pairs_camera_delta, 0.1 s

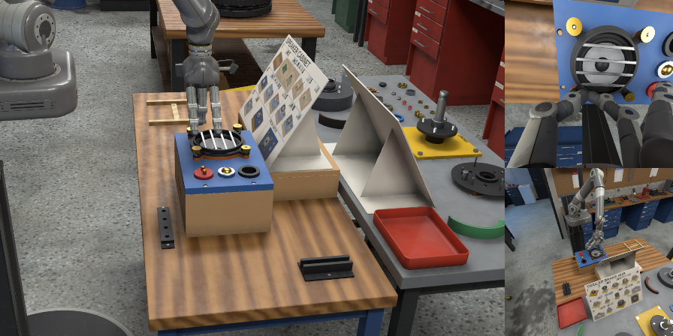R -143 -136 1687, -4 92 40, 21 40 -89, 0, tips 0 -12 173, 30 118 163, 0 6 174, -30 119 162. Base. Camera 1694, 5 -88 -47

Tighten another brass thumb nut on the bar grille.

position x=+8 y=+3 z=-9 rotation rx=+1.6 ry=-20.6 rz=-11.1 thumb thumb_x=+0 thumb_y=+4 thumb_z=-1 index index_x=+0 index_y=+0 index_z=-1 middle middle_x=+0 middle_y=-6 middle_z=-2 ring ring_x=+0 ring_y=-1 ring_z=+1 | base forward=+0 left=+0 turn_left=+0.0
